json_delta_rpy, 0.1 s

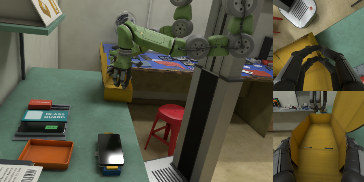R 378 -247 870, 26 92 -30, 96 -27 0, 126, tips 18 -77 145, 18 75 146, -18 75 145, -18 -76 145. L 445 -33 928, 0 0 -100, 74 68 0, 0, tips 19 3 146, 18 -7 146, -18 -6 147, -18 4 146. Base. Camera 869 925 1336, -44 -82 -38, -90 42 13

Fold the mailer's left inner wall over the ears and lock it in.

{"right": {"position": {"x": 0.3, "y": 0.0, "z": -0.1}}, "left": {"position": {"x": 0.7, "y": 1.0, "z": -0.1}, "rotation": {"roll": 0.0, "pitch": 0.0, "yaw": -9.0}, "thumb": {"thumb_x": 0.0, "thumb_y": -1.0, "thumb_z": -0.6}, "index": {"index_x": 0.0, "index_y": 1.5, "index_z": -1.5}, "middle": {"middle_x": 0.0, "middle_y": 1.0, "middle_z": -1.5}, "ring": {"ring_x": 0.0, "ring_y": -1.5, "ring_z": -1.5}}}
